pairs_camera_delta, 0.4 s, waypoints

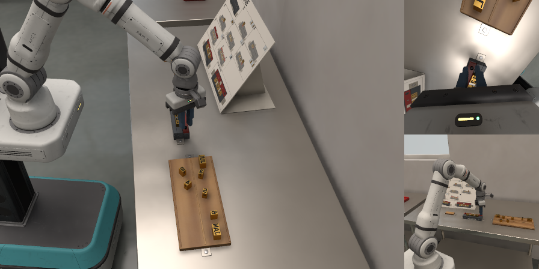R -50 -35 1322, -3 72 70, -83 37 -42, 16. Base. Camera 955, 3 -72 -70

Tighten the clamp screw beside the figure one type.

position x=-1 y=+6 z=+6 rotation rx=+0.9 ry=-23.8 rz=-23.2 grip=-1 | base forward=+0 left=+0 turn_left=+0.0
